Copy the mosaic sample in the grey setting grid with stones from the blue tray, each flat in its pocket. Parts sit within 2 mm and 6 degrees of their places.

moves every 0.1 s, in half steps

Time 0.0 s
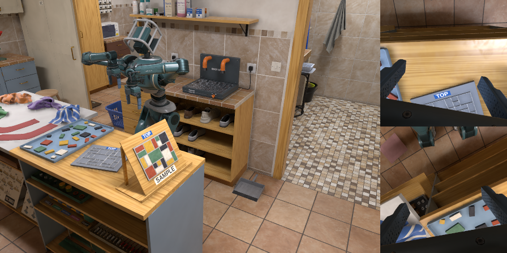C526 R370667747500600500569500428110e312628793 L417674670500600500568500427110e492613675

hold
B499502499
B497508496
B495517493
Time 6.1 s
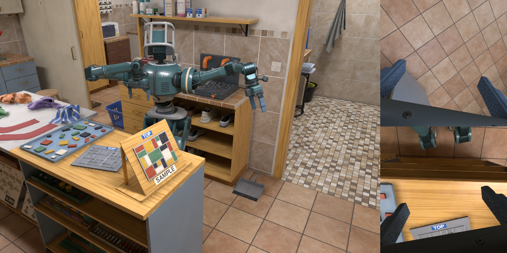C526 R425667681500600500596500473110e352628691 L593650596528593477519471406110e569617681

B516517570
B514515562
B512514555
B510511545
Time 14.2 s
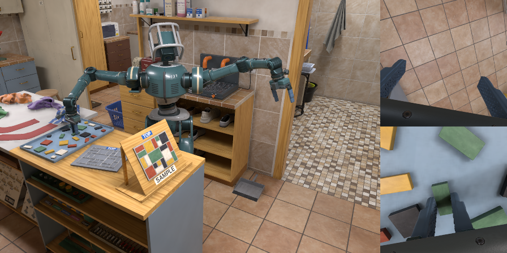C526 R314726677500600501420499559023e332644745 L635650627534593486543471414110e589617703

R504482497
R512468488
R523462475
R541466455500496500500
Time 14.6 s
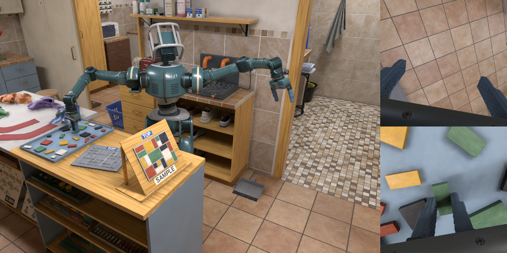C526 R316720675500600501420499559023e332644745 L635650627534593486543471414110e589617703

R559476437500494500500
R572486423502492501500
R580494416500490500500
R580500416500490500500
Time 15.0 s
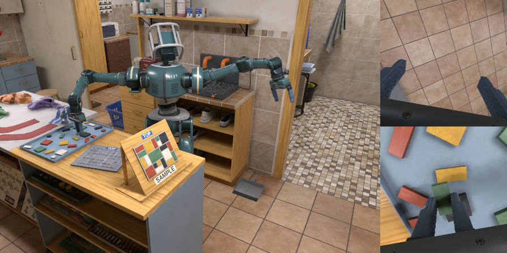C526 R330717659499600501416499555023e329646732 L635650627534593486543471414110e589617703

R580500416500490500500
R581500412500490500500
R580500414498490499500e506516403
R578500415498490499500e515510403
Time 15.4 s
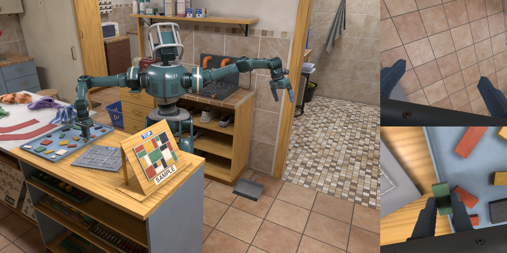C526 R347717642499600501413499549023e330651713 L635650627534593486543471414110e589617703

R579498413500490500500
R580500414500490500500
R580500414498490499500
R579500413498490499500
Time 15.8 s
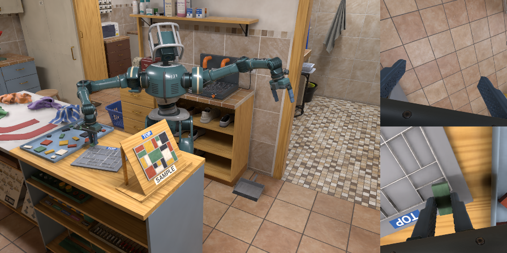C526 R363717624499600501409499542023e336653692 L635650627534593486543471414110e589617703

R579500413500490500500
R580500416500490500500
R580498414497490501500
R580498414497490501500
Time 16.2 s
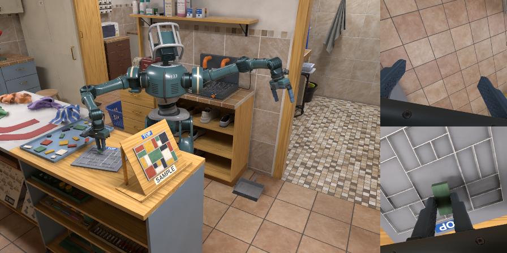C526 R380717606499600501407499536023e349655673 L635650627534593486543471414110e589617703

R578500415498488499500
R572502421500490500500
R565502429498490499500
R553504443497490501500
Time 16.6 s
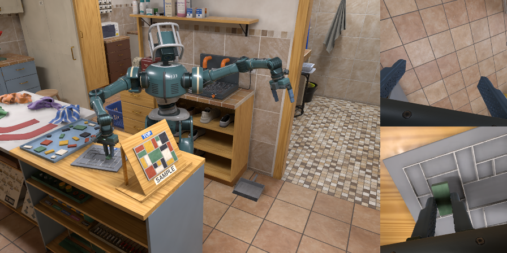C526 R395717589499600502404499528023e367656658 L635650627534593486543471414110e589617703

R538504456497490501500
R524504472500492500500
R512502484500494500500
R505502494
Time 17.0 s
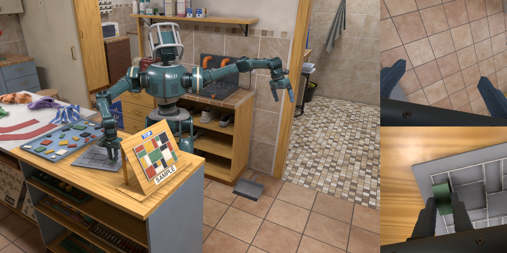C526 R402718583499600501403499523023e377656653 L635650627534593486543471414110e589617703

hold
hold
hold
hold
R495510496
